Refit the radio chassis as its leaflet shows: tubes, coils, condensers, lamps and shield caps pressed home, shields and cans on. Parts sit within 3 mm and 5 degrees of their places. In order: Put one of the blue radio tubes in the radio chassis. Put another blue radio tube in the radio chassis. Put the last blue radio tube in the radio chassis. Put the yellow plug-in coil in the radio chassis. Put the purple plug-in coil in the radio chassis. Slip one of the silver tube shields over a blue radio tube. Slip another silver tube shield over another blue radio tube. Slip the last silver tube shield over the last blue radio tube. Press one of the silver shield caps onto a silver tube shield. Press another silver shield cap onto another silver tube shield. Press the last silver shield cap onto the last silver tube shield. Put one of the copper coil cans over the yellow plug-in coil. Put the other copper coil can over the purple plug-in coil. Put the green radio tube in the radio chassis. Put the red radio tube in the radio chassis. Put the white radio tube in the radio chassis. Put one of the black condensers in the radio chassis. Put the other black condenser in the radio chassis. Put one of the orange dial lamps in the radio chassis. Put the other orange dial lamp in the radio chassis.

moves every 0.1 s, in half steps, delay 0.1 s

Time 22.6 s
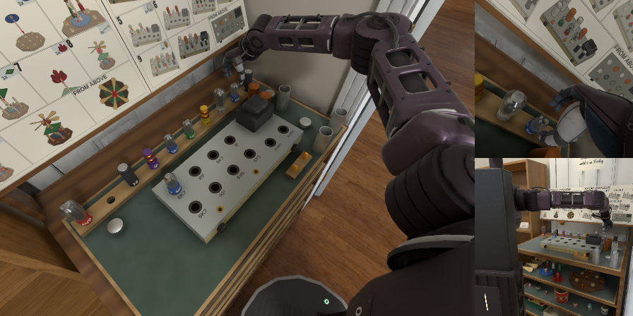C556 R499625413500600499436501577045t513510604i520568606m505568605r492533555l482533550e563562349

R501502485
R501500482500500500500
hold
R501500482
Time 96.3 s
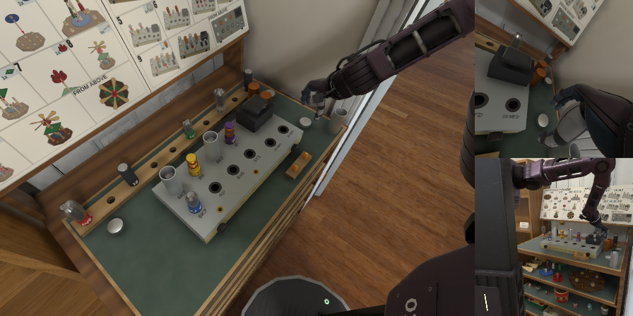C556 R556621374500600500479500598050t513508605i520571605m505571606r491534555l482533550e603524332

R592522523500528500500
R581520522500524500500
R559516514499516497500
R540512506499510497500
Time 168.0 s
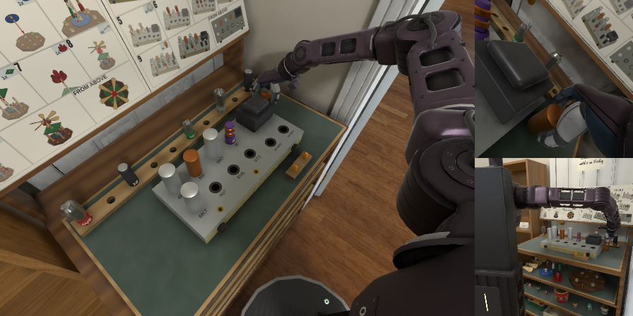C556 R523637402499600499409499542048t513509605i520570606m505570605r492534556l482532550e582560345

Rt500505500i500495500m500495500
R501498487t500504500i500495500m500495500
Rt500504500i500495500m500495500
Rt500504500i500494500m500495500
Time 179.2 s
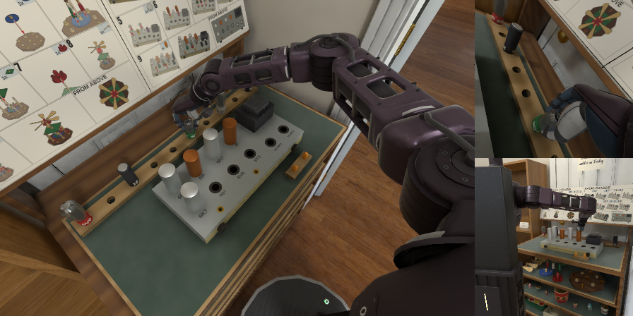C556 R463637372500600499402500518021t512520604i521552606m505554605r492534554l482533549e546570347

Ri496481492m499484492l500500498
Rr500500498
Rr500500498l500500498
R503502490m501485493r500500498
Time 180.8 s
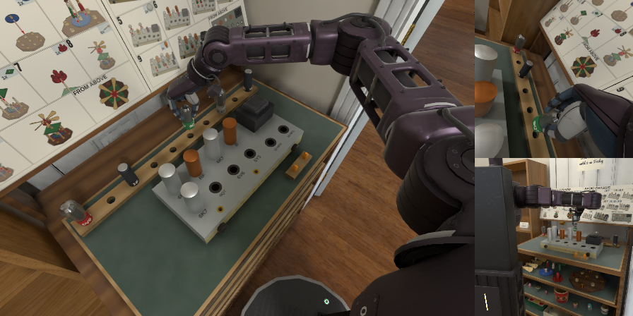C556 R468610358499600500400499498018t512521604i523549605m504554605r491535547l482535543e556561349

R528438415499470497500i493484493r500501499
R537454408498468499500
R543472405498468499500
R548504405498468499500
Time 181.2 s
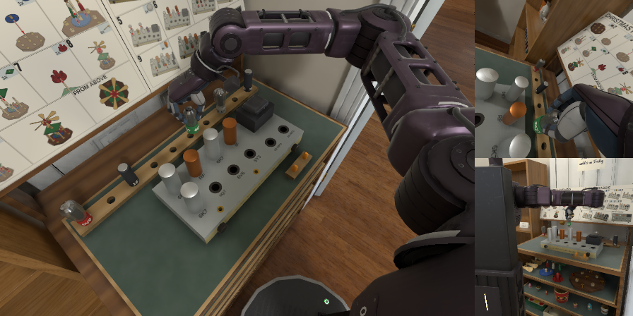C556 R476599342499600501403499478019t511521604i517551606m503554605r491536547l482535543e563559349

R547536410499470497500
R543564418499472497500
R531580431497474496500
R521584445497478496500
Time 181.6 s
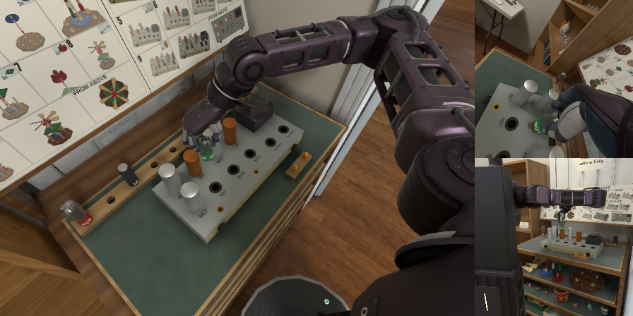C556 R484610326500600500409500459019t511521604i517551606m503554605r491536547l482535543e567560348

R513580459498482499500
R506564472498488499500
R503546481498492499500
R501526487
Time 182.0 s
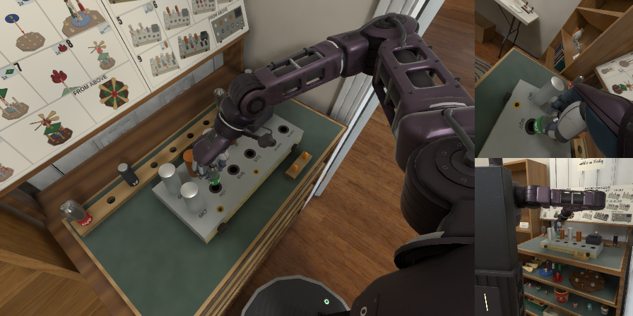C556 R486623322500600499413499451019t511521604i517551606m503554605r491536547l482535543e566562348

hold
R499502490501500498500
hold
R500502491
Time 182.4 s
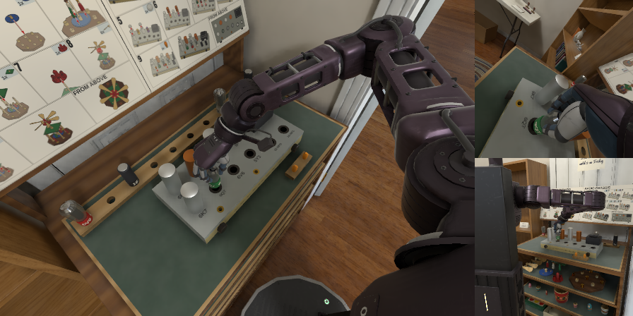C556 R486624321500600499413500450019t511521604i517551606m503554605r491536547l482535543e565563348

R502504488
R502506483
R502508483t504532486m501482491
R501508487
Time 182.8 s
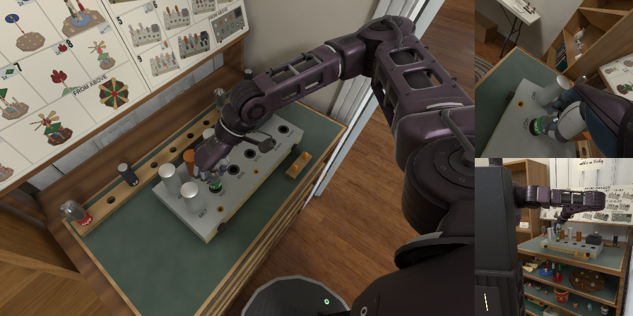C556 R487624320500600499413500450019t511521604i517551606m502554605r491536547l482535543e565563348

R500508491
R500512491
R500512491
R499510490t503532486
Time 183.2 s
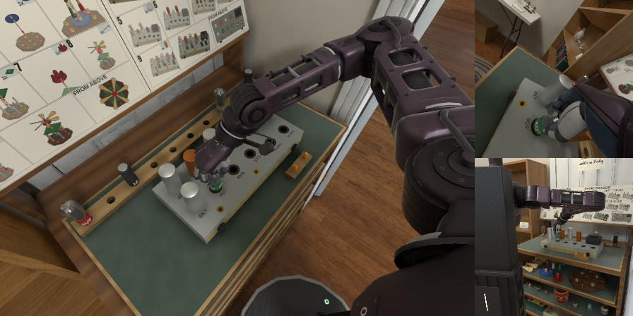C556 R487626320500600499413500450019t511521604i516551606m501553605r491536547l482535543e565563348

R499504490
hold
hold
R500508491
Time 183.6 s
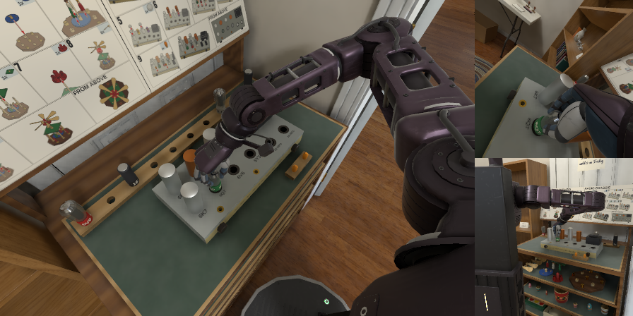C556 R487626320500600499413500450019t511521604i516551606m501554605r491536547l482535543e565563348

R500514491t502532486
R501520489
R500522488
R501524489
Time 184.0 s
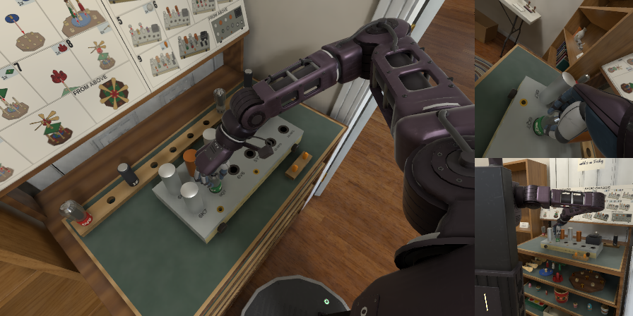C556 R487628320499600500413499451019t509521604i516551606m501554605r491536547l482535543e564564348

R500526491
hold
R502524492t507533487m503484493
hold
R502522492
R502508492
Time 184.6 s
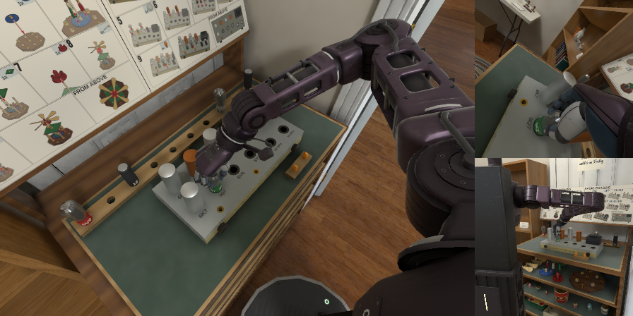C556 R486629320499600500413499451018t510521604i516550605m502553605r491536547l482535543e564564348

R502494492
R502492492
hold
Rt505532486i500481491m503483491
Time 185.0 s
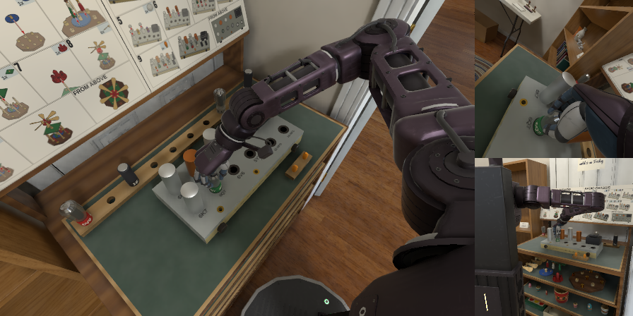C556 R487628320500600499413500450019t510522604i516552606m502554606r491536547l482535543e565564348

hold
hold
Rt504517495i502490497m498490496
R499496493t501500500i501501501m498499500
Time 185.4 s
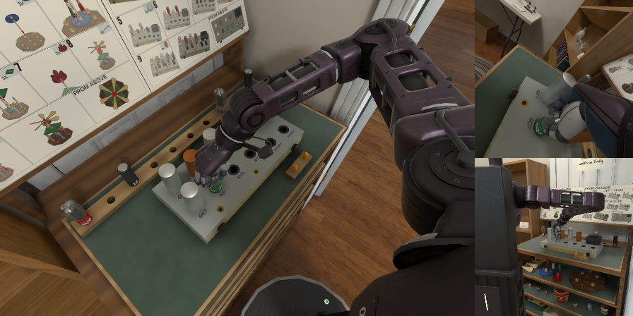C556 R487628320500600499413500450019t509522604i515551605m507555606r491536547l482535543e565564348

Rt501498500i500503500m498502500
Rt501496500i499504500m499503500
Rt501492499i499512499m499509499r500500501l500500501
Rt502487500i501520499m499516499r500498505l500499504
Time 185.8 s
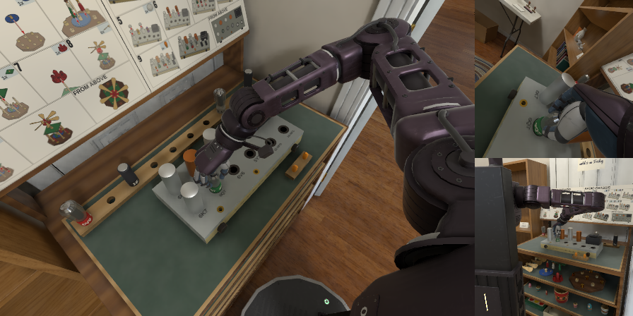C556 R487627320500600499413500450027t510518604i516556606m504559606r491536547l482535543e565564348

R500504491t502491500i503515499m501511499r500499504
Ri504506500r500498503l500499502
Rm501500500r500499504l501498503
Rl501499503
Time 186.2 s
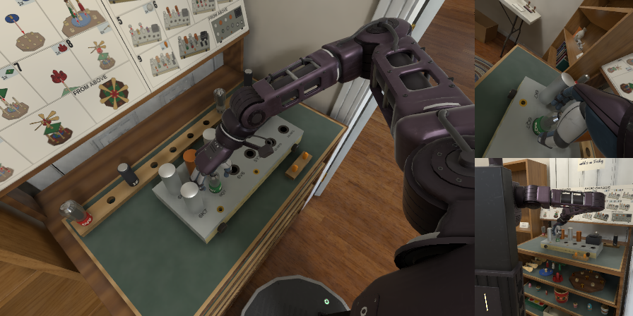C556 R487627320500600499413500451051t512508604i519572605m505571605r492534551l482533546e565564348

Ri501499500r500501503
Rr500500501
R500494491r500500501l500500501
R500474491
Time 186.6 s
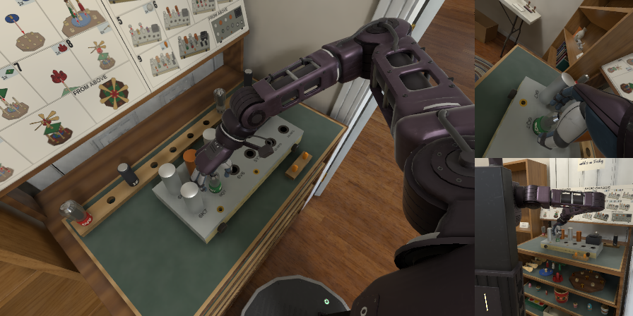C556 R487627320500600499413500451051t513507604i520571605m505571605r492534555l482533549e565564348

R490450497501502498500
R471434507501506498500
R445432509500512500500
R419444501500518500500
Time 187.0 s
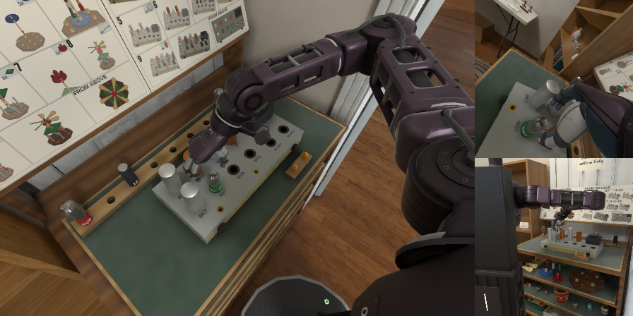C556 R482614323500600500411500455051t513508604i520571605m505571605r492534555l482532550e563562349

R401462489501522498500
R393482478501526498500
R389496469500528500500e416510490
R389506466502530501500
